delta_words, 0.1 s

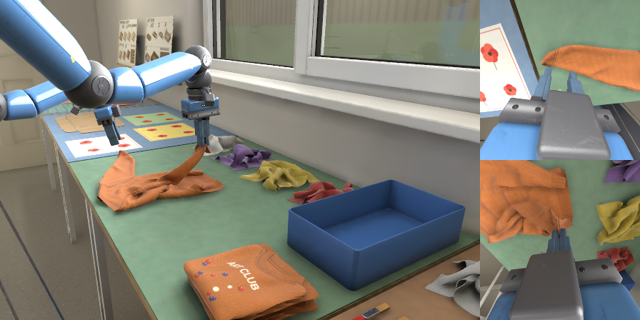R -104 292 1042, 4 100 3, 84 -5 54, 4. L -429 349 1268, 19 97 13, 16 10 -98, 34. Base. Camera 1209, 0 32 95, 100 0 0

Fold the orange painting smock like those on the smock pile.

R right 0 tipaway 0 close 2 L right 5 down 4 near 24 tipnear 1 ccw 2 tipleft 1 B500500500
